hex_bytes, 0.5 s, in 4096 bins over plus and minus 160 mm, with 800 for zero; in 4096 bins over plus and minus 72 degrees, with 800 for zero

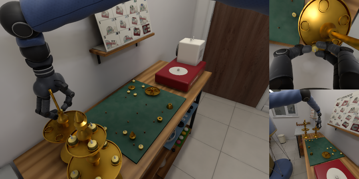R -323 405 440, -2 100 -3, -46 -3 -89, 9, tips 0 -17 158, 15 14 160, -15 13 160. Base. Camera 1373, -3 57 82, 100 5 0

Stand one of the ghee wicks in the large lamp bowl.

7FA8018917E47F57FFFFF8007FE80D8007FA7F3800800800800800800
